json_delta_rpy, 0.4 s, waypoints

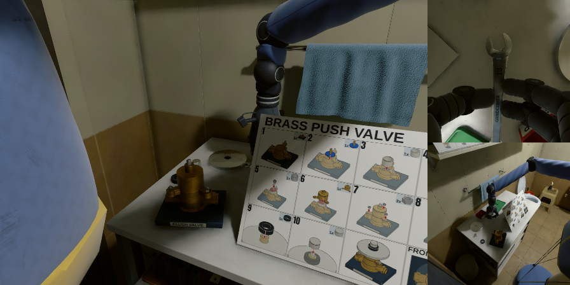R 791 -136 877, 5 1 -100, 79 61 5, 6, tips 0 -15 159, 15 13 161, -15 13 161. Camera 70 -281 1276, 84 36 -42, 37 -93 -4

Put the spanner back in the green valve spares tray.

{"arm": {"position": {"x": 47.1, "y": -138.0, "z": -19.5}, "rotation": {"roll": 3.7, "pitch": -4.9, "yaw": -28.0}, "grip": 0.00, "thumb": {"thumb_x": 0.0, "thumb_y": 5.1, "thumb_z": -3.0}, "index": {"index_x": 0.0, "index_y": -4.0, "index_z": -2.1}, "middle": {"middle_x": 0.0, "middle_y": -5.8, "middle_z": -3.0}}}
